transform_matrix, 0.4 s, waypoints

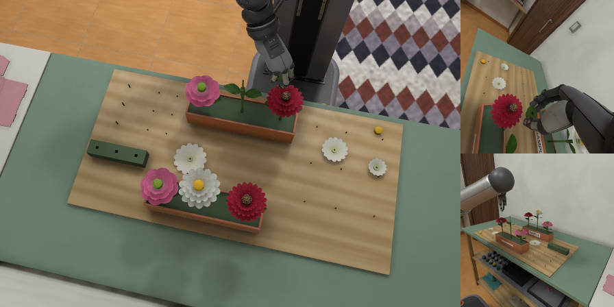R 421 -70 1062, 0 0 -100, 73 69 1, 19, tips 12 24 105, 20 56 105, 5 57 106, -8 35 50. Base. Camera 886 -65 1859, -31 -8 -95, -21 98 -1
matrix: -0.685 0.728 0.004 0.421 0.728 0.685 0.005 -0.070 0.001 0.006 -1.000 1.062; gripper: 0.019; thumb: 0.012 0.024 0.105; index: 0.020 0.056 0.105; middle: 0.005 0.057 0.106; ring: -0.008 0.035 0.050
base: 0.000 0.000 0.000

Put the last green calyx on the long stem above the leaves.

matrix: -0.702 0.712 0.002 0.433 0.712 0.702 0.000 -0.141 -0.001 0.001 -1.000 1.084; gripper: 0.005; thumb: 0.013 0.030 0.103; index: 0.020 0.053 0.104; middle: 0.005 0.053 0.104
